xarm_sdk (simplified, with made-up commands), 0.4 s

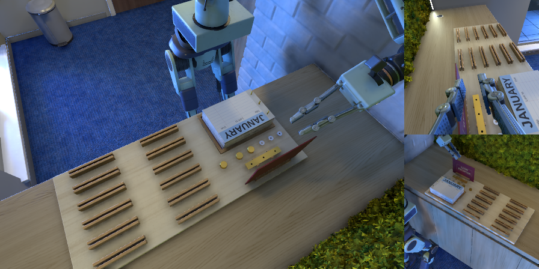R 597 -73 242, -9 -85 -53, -99 0 17, 26. Base. Camera 716 -445 687, -41 26 -87, 49 87 3
arm.set_servo_cartesian([597.0, -72.7, 242.1, 162.5, -56.6, -75.4])
arm.set_gripper_position(160)
base.move(0.0, 0.0, 0.0)

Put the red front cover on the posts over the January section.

arm.set_servo_cartesian([628.3, -64.3, 200.4, 178.8, -56.9, -89.5])
